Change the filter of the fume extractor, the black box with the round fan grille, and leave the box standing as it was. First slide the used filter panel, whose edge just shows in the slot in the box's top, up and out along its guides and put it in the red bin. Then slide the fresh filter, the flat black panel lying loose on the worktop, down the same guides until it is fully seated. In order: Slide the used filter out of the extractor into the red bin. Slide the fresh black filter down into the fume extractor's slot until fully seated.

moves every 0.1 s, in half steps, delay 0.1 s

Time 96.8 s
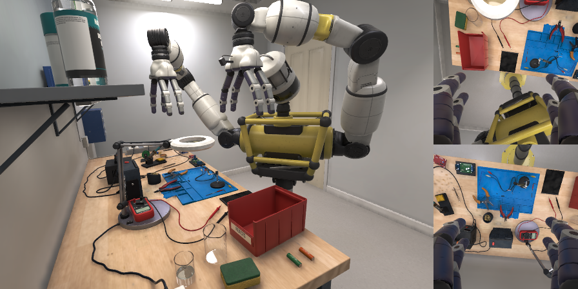C514 R434518529500600500554500416201t529383735i529616735m471616735r471384735e445475639 L526518477500600500446500584202t529617735i529383735m471383735r471617735e640464472

hold
R500496500e519482502 L500496500e495508475
R500482500e550452505 L500482500e486520439
R503464500e569426505 L501466498e475520420
R503450500e564420501 L501454498e467516424
R499448502e538434498 L500450500e464510440
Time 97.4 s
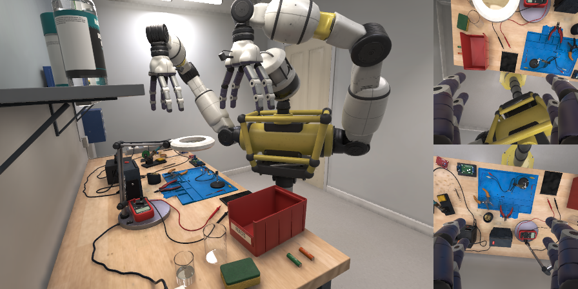C514 R434513529501600500554500416201t529383735i529616735m471616735r471384735e454466639 L526512476499600499446500584202t529617735i529383735m471383735r471617735e638466462

R497452500e516450500 L499454502e467504455
R498460499e503460503 L497462500e473496467
R500464500e500460503 L499466502e474494471
R500460500e500458503 L500460500e472494471
R500462500e499460502 L500462500e470498470
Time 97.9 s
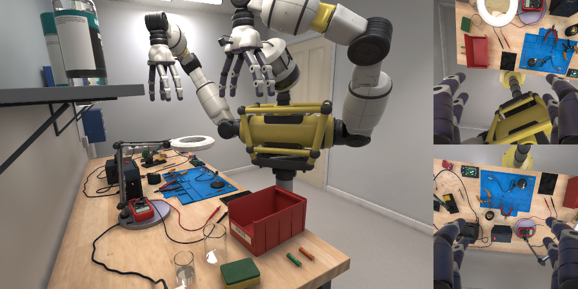C514 R434501529500600500554500416201t529383735i529616735m471616735r471384735e459452639 L526500477499600500446500584202t529617735i529383735m471383735r471617735e631466450

R500468500e496462505 L500472500e470500467
Re496478505 L500490500e478506477
Le488508490
R499502502
hold
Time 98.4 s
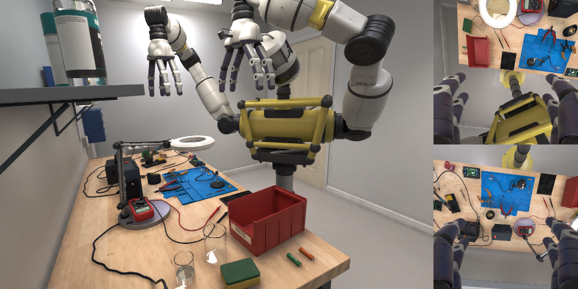C514 R434496529500600500554500416201t529383735i529616735m471616735r471384735e458445640 L526496477499600500446500584202t529617735i529383735m471383735r471617735e626466443

hold
hold
hold
hold
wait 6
Rt500505500i500496500m500496500r500504500 L509504495e513496497
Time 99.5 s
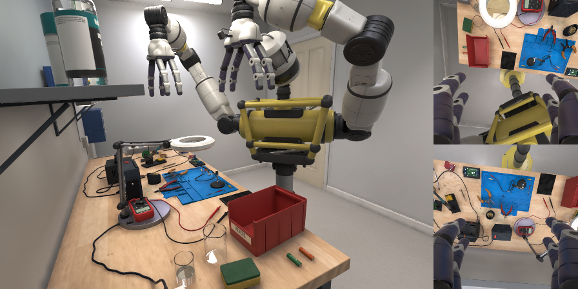C514 R434496529500600500554500416201t529383735i529616735m471616735r471384735e458445640 L526495477500600500446500584202t529617735i529383735m471383735r471617735e625466443

Rt500512500i500488500m500488500r500512500 L520508488500498500500e532488493
Rt500511500i500489500m500489500r500511500 L539514478500496500500e560478490
Rt500509499i500489499m500489499r500511499 L554518469500494500500e586468493
Rt500506500i500489500m500489500r500511500 L567524462502494501500e609460499
Rt500505500i500489500m500489500r500511500 L578526456502492501500e622460502
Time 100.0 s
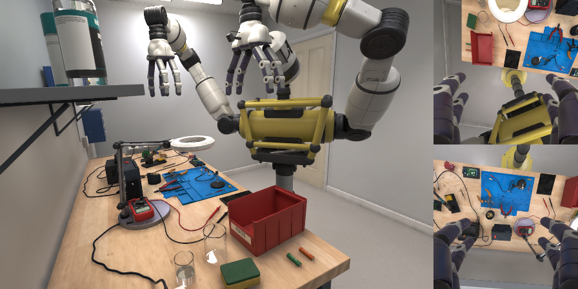C514 R434496529500600500554499416176t529398734i529601735m471601735r471399735e458445640 L535499471500600499444501583202t529617735i529383735m471383735r471617735e637462442

Rt500506500i500488500m500488500r500512500 L583528452502492501500e613480489
Rt500507500i500489500m500489500r500511500 L583528452502492501500e595506472
Rt500508500i500489500m500489500r500511500 L580532450500492500500e588518466
Rt500508500i500488500m500488500r500512500 L581530452501492498500e582522467
Rt500509500i500488500m500488500r500512500 L582530454500492497500e581524471
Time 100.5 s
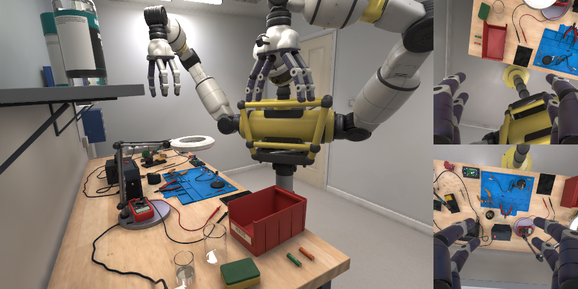C514 R434496529500600499554499416147t529409735i529582735m471582735r471418735e458445640 L557508459499600500438499578202t529617735i529383735m471383735r471617735e666459437

Rt500509500i500488500m500488500r500512500 L582530454500492497500e578528474
Rt500510500i500488500m500488500r500512500 L581530452500492497500e579530477
Rt500510500i500488500m500488500r500512500 L579530454501492498500e576530480
Rt500510500i500488500m500488500r500512500 L581530452501492496500e576532483
Rt500510500i500488500m500488500r500512500 L581530452501492496500e574534486
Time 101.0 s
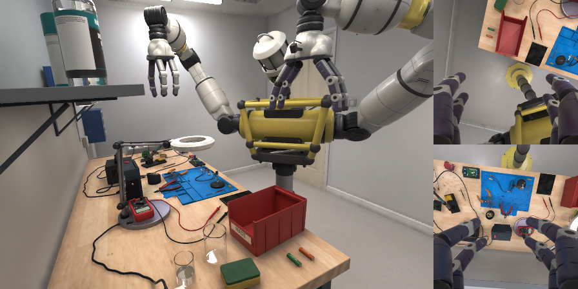C514 R434496529500600499554499416112t529425735i529563735m471563735r471437735e458445640 L579516446498600500432499573202t529617735i529383735m471383735r471617735e690467430

Rt500511500i500495500m500495500r500505500 L581532452500492497500e574536489
Rt500512500i500495500m500495500r500505500 L579530454500494497500e574538491
Rt500512500 L582530454500494497500e572538494
Rt500502499i500495499m500495499r500505499 L582530454500492497500e571540496
Rt500508498i500485497m500485497r500515497 L582532454500490497500e571542499
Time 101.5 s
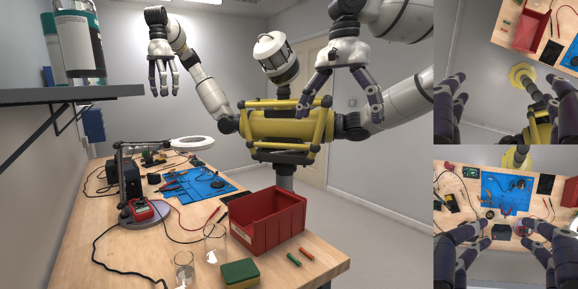C514 R434496529500600499554499416084t529444735i529553735m471553735r471447735e458445640 L601525434498600500427499569202t529617735i529383735m471383735r471617735e711478427

Rt500503500i500496500m500496500r500504500 L581530452500492497500e568542502
Rt500503501i500505501m500505501r500495501 L581530452498492496500e566544505
L579530454498492496500e562544507
L573528459498492496500e556542507
L559522466500494497500e543532507
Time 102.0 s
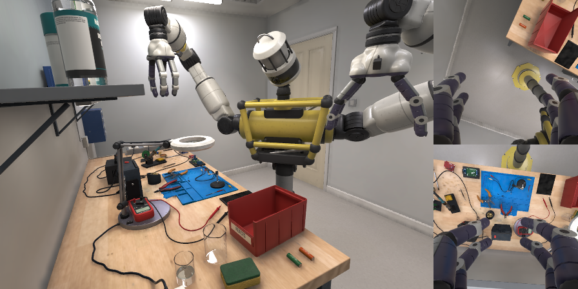C514 R434496529500600499554499416079t529447735i529552734m471552734r471448734e458445640 L623534421499600500422499563202t529617735i529383735m471383735r471617735e732491428

L542516475
L526510485
L511504493498498496500
hold
hold
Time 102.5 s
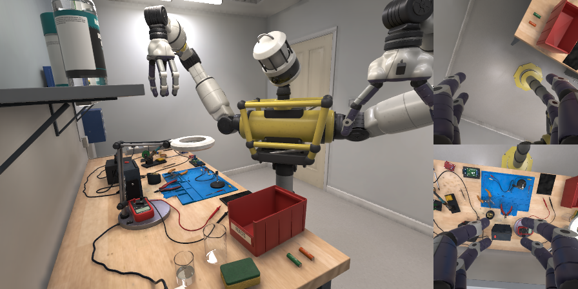C514 R434496529500600500554500416080t529447735i529553734m471553734r471447734e458445640 L631537416499600501421499561202t529617735i529383735m471383735r471617735e740498429

hold
hold
R497500500
R495504503497498500500
R488508508494496501500
R481512513492496501500
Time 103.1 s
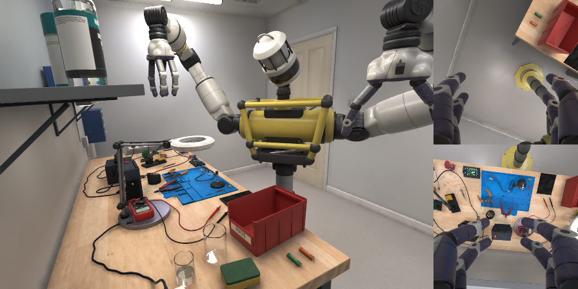C514 R433496529500600499554499416080t529447735i529553734m471553734r471447734e458445640 L631537416500600500421500561202t529617735i529383735m471383735r471617735e739497429

R477514515490494500500e485520537
R474520515489492501500e484526544
R470524517486490501500e478536552
R469530519485488503500e473544558 L500500500
R469532516482486503500e470550561
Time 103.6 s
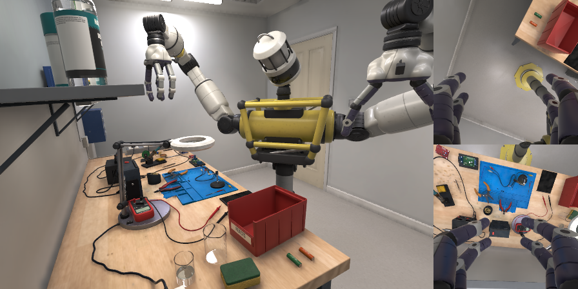C514 R427501532499599490560492420080t529447735i529553734m471553734r471447734e453452651 L631537416500600500421500561202t529617735i529383735m471383735r471617735e740497429

R471536513482484503500e468556561
R474538510481482505500e465564562
R476542504479480506500e464568559
R481540498478480505500e465572554
R488540493478480505500e464574550
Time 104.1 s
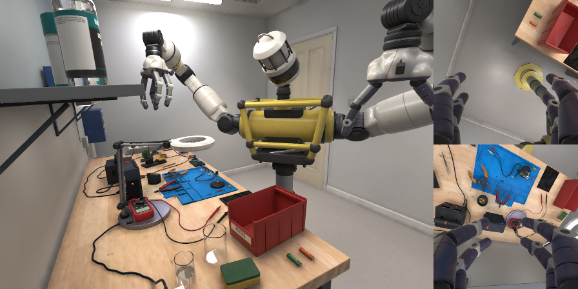C514 R420511534499596472572481433080t529447735i529553734m471553734r471447734e444468667 L631537416500600500421500561202t529617735i529383735m471383735r471617735e740497429

R495540488478478508500e462576543
R500536482480478509500e462576536
R506532477480478509500e464574528
R512530473480478509500e465572523
R514526473481478508500e466568519
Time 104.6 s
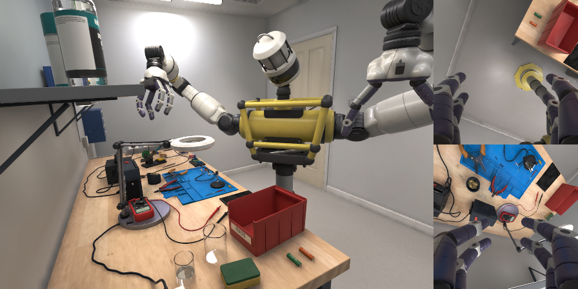C514 R419521529501588453586475455080t529447735i529553734m471553734r471447734e433489678 L631537416500600500421500561202t529617735i529383735m471383735r471617735e739497429

R516520474481480508500e470562511
R519516474484482507500
R520514475485484506500
R519508480488488505500
R516508484491490505500
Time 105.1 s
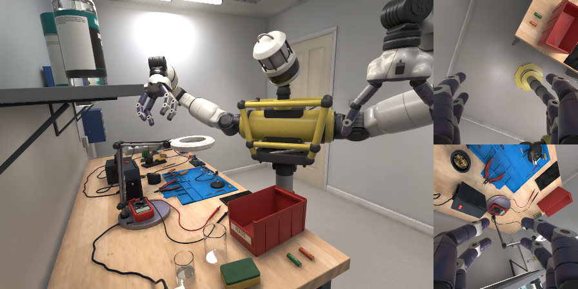C514 R423526521504580440594476475080t529447735i529553734m471553734r471447734e425505681 L631537416500600500421500561202t529617735i529383735m471383735r471617735e739497429

R512502489493494502500
R508502494497496500500
R503500497497498500500
hold
hold
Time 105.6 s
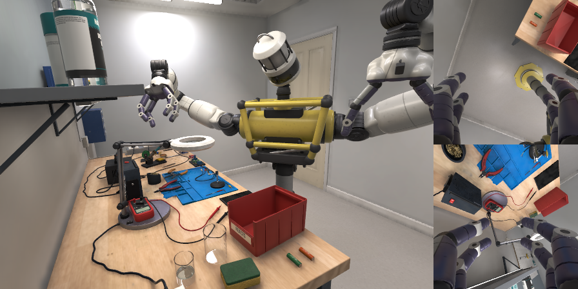C514 R426526519506577436596478482080t529447735i529553734m471553734r471447734e423510681 L631537416500600500421500561202t529617735i529383735m471383735r471617735e739497429

hold
hold
hold
R499502502
R496502502
R495504503
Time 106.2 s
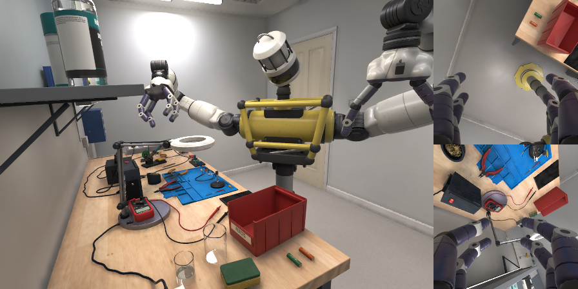C514 R426527519506576435596477482080t529447735i529553734m471553734r471447734e423510681 L631537416500600500421500561202t529617735i529383735m471383735r471617735e739497429

R493504505
R493506505
R491508505501498498500e491516498
R489510507e490520497
R486512507e491520498
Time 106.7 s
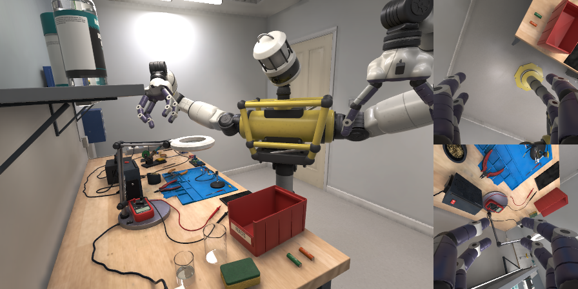C514 R424528520507576435596477483080t529447735i529553734m471553734r471447734e422513681 L631537416500600500421500561202t529617735i529383735m471383735r471617735e739497429

R488512508502500501500e493518499
R489512507502498501500e490520497
R489516507e490524497
R486518507503498500500e488526498
R486520507503498500500e487530497
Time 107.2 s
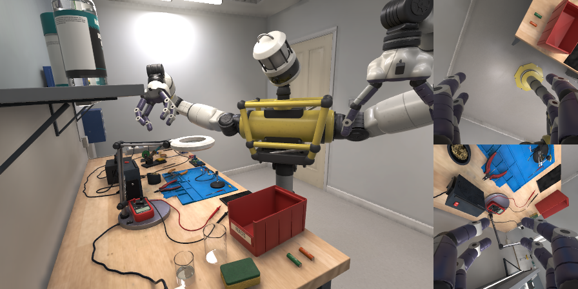C514 R421532522508576436596477484080t529447735i529553734m471553734r471447734e419520681 L631537416500600500421500561202t529617735i529383735m471383735r471617735e740497429

R488520505503496500500e485528493
R488522505e485530490
R489520504503496503500e483532489
R490524502503496503500e481534485
R490524500504494501500e478536482
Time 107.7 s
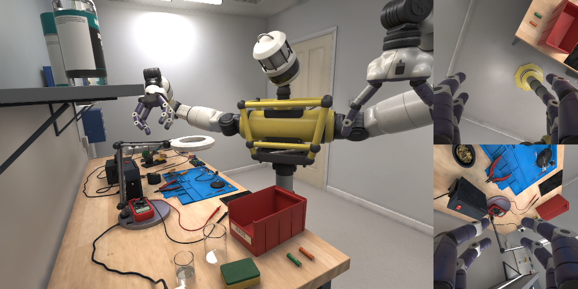C514 R417537523510577437597477488080t529447735i529553734m471553734r471447734e416529680 L631537416500600500421500561202t529617735i529383735m471383735r471617735e739497429

R491526498504494501500e478532477
R491526495506494502500e475536474
R494524495505494504500e476534472
R496524492505492504500e474536468
R498524490505492504500e474534466
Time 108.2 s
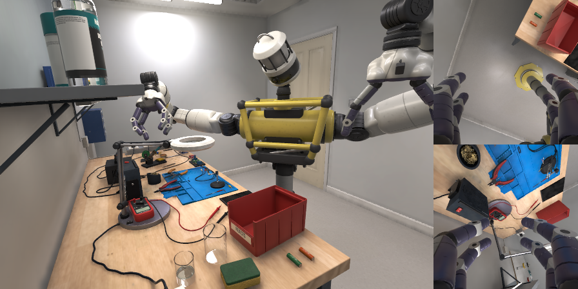C514 R415544523513579440597479493080t529447735i529553734m471553734r471447734e411537675 L631537416500600500421500561202t529617735i529383735m471383735r471617735e739497429

R497524487506492502500e474530463
R500524487507492504500e475524461
R501524486508490506500e473524457
R503522484506490508500e473524457
R504518483505490507500e474518456
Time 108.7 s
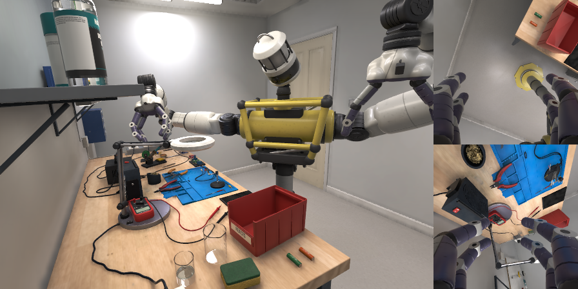C514 R415550519515582445598483501080t529447735i529553734m471553734r471447734e405544666 L631537416500600500421500561202t529617735i529383735m471383735r471617735e739497429

R505516481508488506500
R505516481508488506500
R505516478508490509500
R507514479507490511500e481502453
R507510479507490511500e483496455 Le502496501
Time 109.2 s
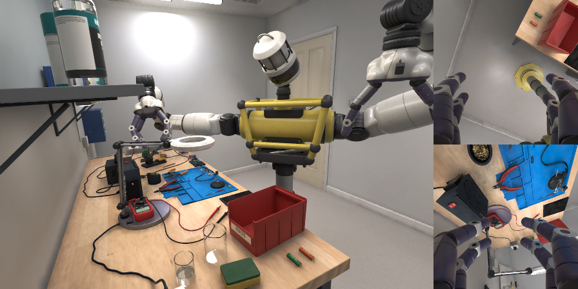C514 R417555515515586451599489510080t529447735i529553734m471553734r471447734e399548655 L631537416500600500421500561202t529617735i529383735m471383735r471617735e739497429

R507508479508490509500e486492457
R507506479508488512500e484492450
R505502478508488512500e487486453
R506502484508490512500e488484454
R506500484508492512500e490480455
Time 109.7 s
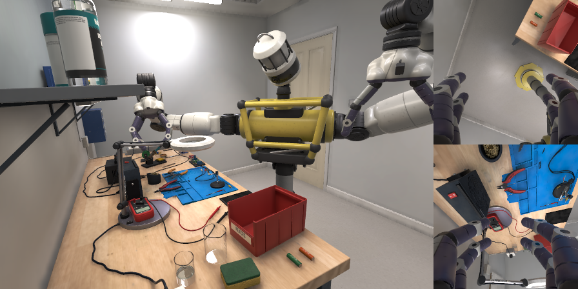C514 R418557510511591459598497520080t529447735i529553734m471553734r471447734e395546643 L631537416500600500421500561202t529617735i529383735m471383735r471617735e739497429

R506500484508492512500e490482458
R506498484507492514500e492482460
R501494486507492514500e494478464
R503494487507492514500e496470463
R502492488507494514500e497472472
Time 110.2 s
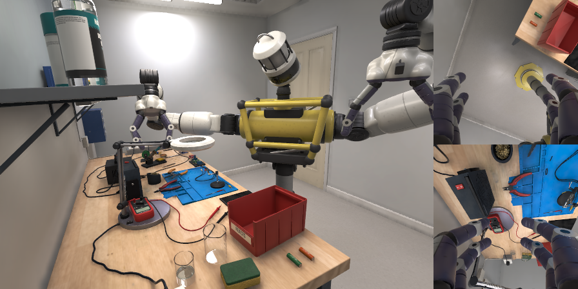C514 R418557506503594466596507528080t529447735i529553734m471553734r471447734e392541632 L631537417500600500421500561202t529617735i529383735m471383735r471617735e739497429

R500490490507494514500e497476469
R499490492508494512500e497476472
R499492492507494511500e500472474
R498490493505496512500e502470478
R499488494505496512500e502472478
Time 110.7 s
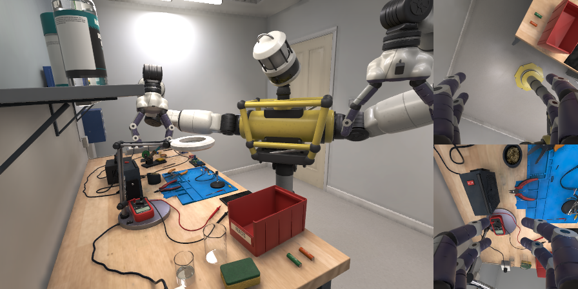C514 R418554504494596473593516535080t529447735i529553734m471553734r471447734e392534624 L631537416500600500421500561202t529617735i529383735m471383735r471617735e739497429

R499488494505496512500e502474478
R498490496505498509500e502478478
R497490497505498509500e501482483
R498490499504498508500e503480487
R500492497504498508500e503480490
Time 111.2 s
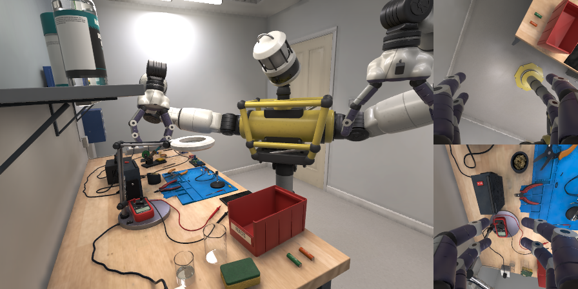C514 R417551503486596477590523538080t529447735i529553734m471553734r471447734e392528619 L631537416500600500421500561202t529617735i529383735m471383735r471617735e739497429

R500492497502498507500e503484490
R498494499503500505500e502488491
R497494500502500504500e502488494
R498494499502500504500
hold
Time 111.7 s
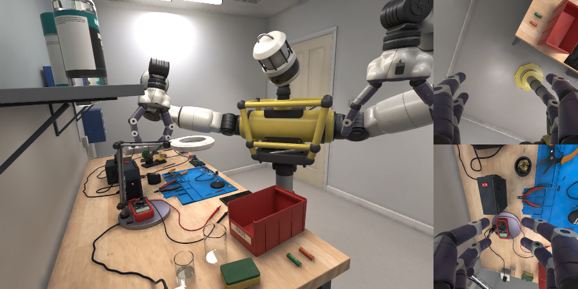C514 R416549503481596479588526539080t529447735i529553734m471553734r471447734e393524617 L631537416500600500421500561202t529617735i529383735m471383735r471617735e739497429

R500500500
hold
hold
hold
hold
R496504505502498501500
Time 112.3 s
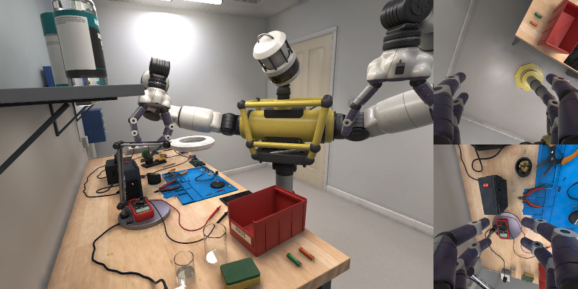C514 R416549503480596480588527539080t529447735i529553734m471553734r471447734e393523616 L631537416500600500421500561202t529617735i529383735m471383735r471617735e740497429

R488510511503498503500
R476520519505498504500
R467530527505498507500
R463534532506500508500
R465532533506500508500
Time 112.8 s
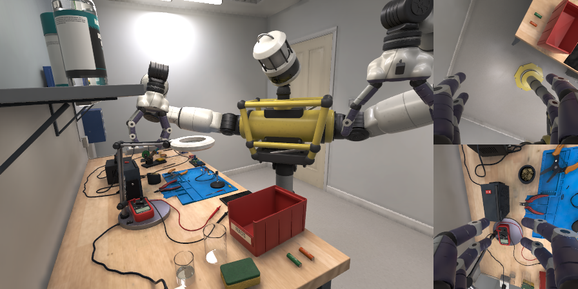C514 R411554508477596483586529542080t529447735i529553734m471553734r471447734e393526620 L631537416500600500421500561202t529617735i529383735m471383735r471617735e740497429

R471526526505498507500
R480518518503498505500
R490510510
hold
R500500500
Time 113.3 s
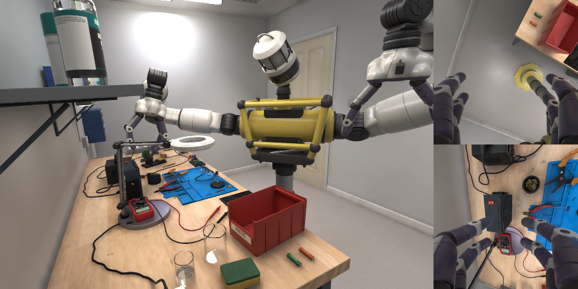C514 R405559513473595485584531544080t529447735i529553734m471553734r471447734e393530626 L631537416500600500421500561202t529617735i529383735m471383735r471617735e740497429

hold
hold
hold
R497504500t500510490i500488485m500488485r500512485
R493508499501500498500t500512484
R487516497t500510485i500487480m500487480r500513480
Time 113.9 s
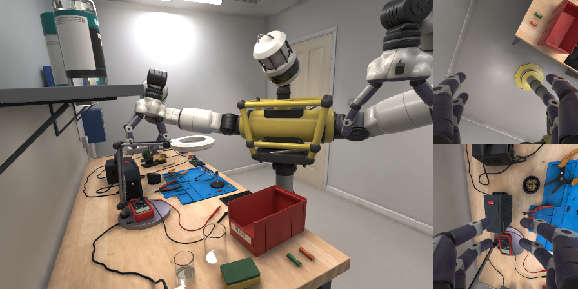C514 R404560513473595485584531544064t529454728i529544726m471544726r471456726e393530626 L631537416500600500421500561202t529617735i529383735m471383735r471617735e739497429

R483522496501500498500t500511486i500489488m500489488r500511488
R477526497501502498500i500490493m500490493r500510493
R474528497501502498500t500506495i500491498m500491498r500509498
R473532496501500496500t500503499i500488500m500488500r500512500
R474532497t500504499i500495500m500495500r500505500e501510514
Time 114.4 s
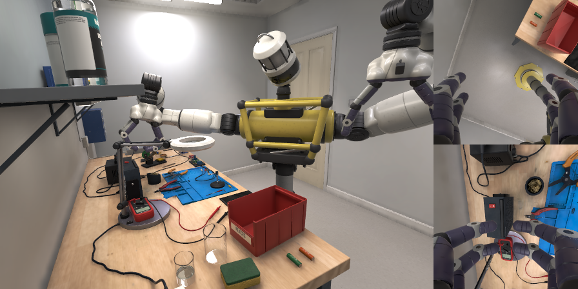C514 R399566512475596488585528544033t529469711i529527710m471527710r471473710e392533627 L631537416500600500421500561202t529617735i529383735m471383735r471617735e740497429

R473530498501500498500t500507500i500495500m500495500r500505500e501506514
R474528497501500498500t500501500i500499500m500499500r500501500
R475530495t500502498i500493497m500493497r500507497
R478528498498502499500t500504500i500498500m500498500r500502500
R483524499498502499500t500506501
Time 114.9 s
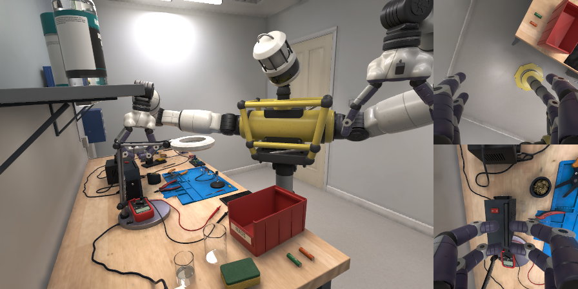C514 R392575511478597489586525544019t529474710i529519709m471519709r471481709e392535629 L631537416500600500421500561202t529617735i529383735m471383735r471617735e740497429

R490518500500500500500t500505501
R496514499t500502498i500496498m500496498r500504498
R498512499t500506496i500489495m500489495r500511495
R500512500t500501501i500501501m500501501r500499501
R500512500t500500502
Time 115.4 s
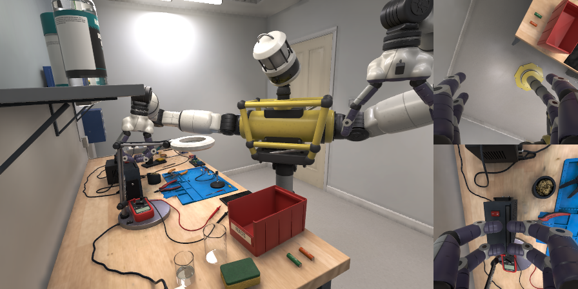C514 R390579511478597489586524544005t529482708i529513707m471513707r471487707e392537630 L631537416500600500421500561202t529617735i529383735m471383735r471617735e739497429

R500512500i500506503m500506503r500494503
R500512500
R500510500
R500508500
R500506500
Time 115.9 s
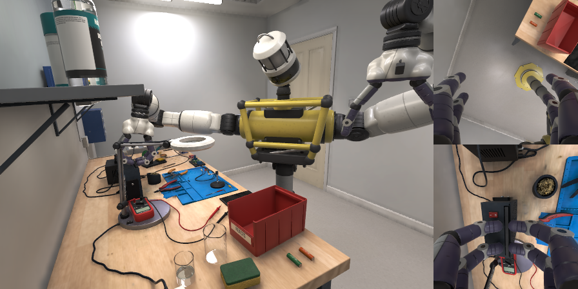C514 R390582511478597489586524544012t529481710i529519710m471519710r471481711e392538630 L631537416500600500421500561202t529617735i529383735m471383735r471617735e739497429

R500506500
Rm500501501
Ri500502501m500502501
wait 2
Rt500505500i500496501m500497501r500505500
Rm500496501
Rt500505500i500496501r500505500
Rt500504500i500496501m500496501r500505500
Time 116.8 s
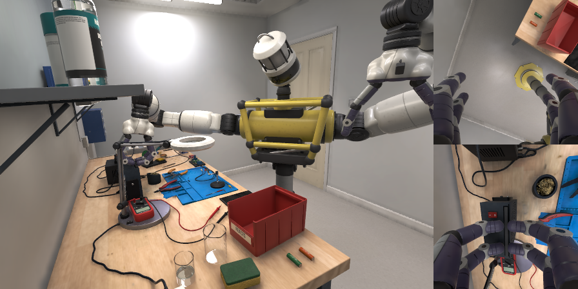C514 R390583511478597489586524544005t529485710i529515710m471516710r471485711e392539631 L631537416500600500421500561202t529617735i529383735m471383735r471617735e739497429

Rt500504500i500496501m500496501r500505500
Rt500499500i500500501m500496500
Rt500501498i500498498m500498498r500503497
R497502500t500502498i500495497m500496497r500505496
R497498500t500503498i500494497m500494497r500507496
R498490499
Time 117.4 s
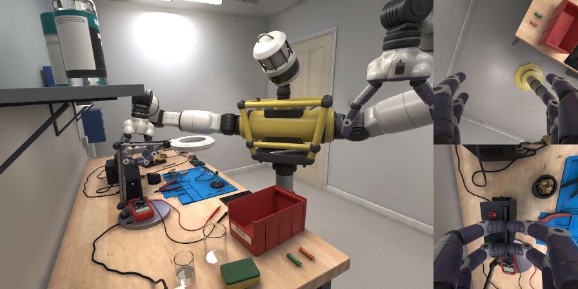C514 R390582511478597489586524544001t529487710i529514710m471514710r471487711e392539631 L631537416500600500421500561202t529617735i529383735m471383735r471617735e739497429

R501482498
R503472500
R502464501
R500456500499500502500
R500452500499500504500
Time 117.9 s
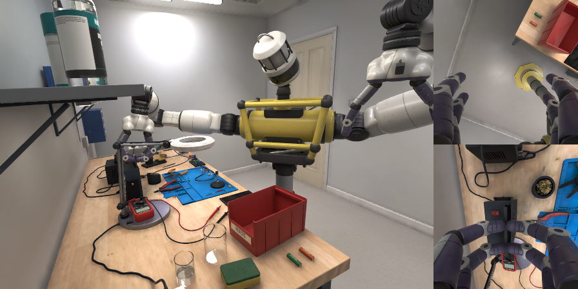C514 R390577511478597489586525544001t529487710i529514711m471514710r471487711e392537629 L631537416500600500421500561202t529617735i529383735m471383735r471617735e739497429

R502448501499500504500e502476491
R503442500499500504500
R503440500498500506500
R503442500496500507500
R505442504496500507500
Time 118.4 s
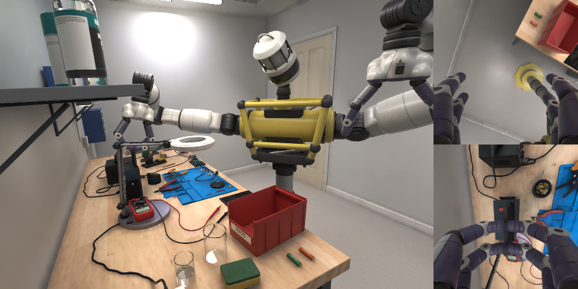C514 R391562511475596487585529544001t529487711i529514710m471514710r471487712e393532627 L631537416500600500421500561202t529617735i529383735m471383735r471617735e739497429

R507442504496500507500
R512444505498500509500
R515452507498500509500
R522456511
R530462517e504478501
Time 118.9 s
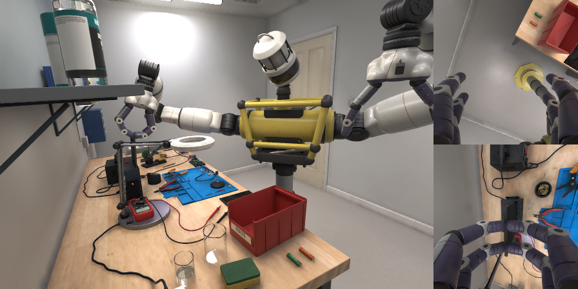C514 R393547512468593483583536543001t529487711i529513710m471514710r471487712e393527625 L631537416500600500421500561202t529617735i529383735m471383735r471617735e739497429

R540466520e509466508
R551472526501500498500e511464515
R558478530504500495500e513462516
R566486533505500491500e513462519
R572490536505500491500e513466519
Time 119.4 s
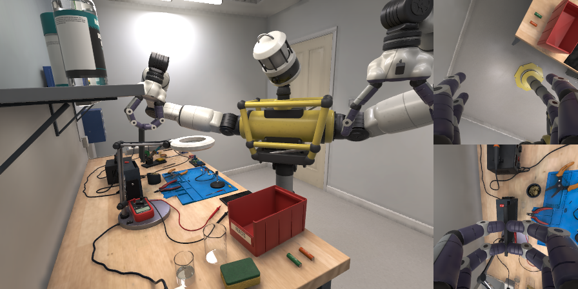C514 R403539517467593483583537542001t529487711i529514711m471514711r471487712e395519627 L631537416500600500421500561202t529617735i529383735m471383735r471617735e739497429

R573492537505500488500e513470519
R569496536506500487500e511476515
R557496529507500488500e510476510
R545498524506500489500e508482506
R533498517505500491500
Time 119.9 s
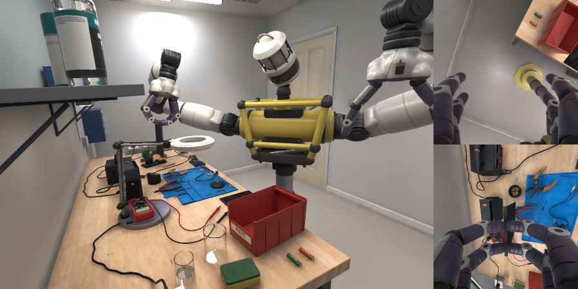C514 R423537528474596487585529543001t529487711i529514711m471514711r471487712e399512632 L631537416500600500421500561202t529617735i529383735m471383735r471617735e739497429

R520502511504500493500
R509502505
hold
hold
R500500497501500498500
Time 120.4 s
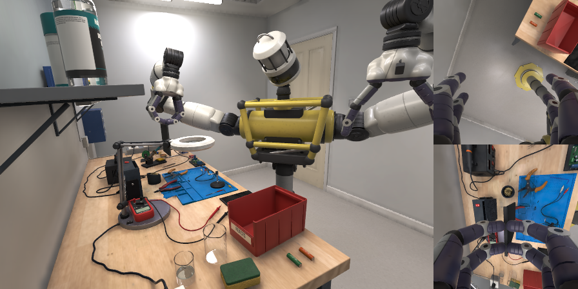C514 R428537530478597488586525544001t529487711i529514711m471514711r471487712e399511633 L631537416500600500421500561202t529617735i529383735m471383735r471617735e739497429

hold
R505500497501498498500
R516500493500494500500
R532502483499488502500
R553502471499482502500e505474481
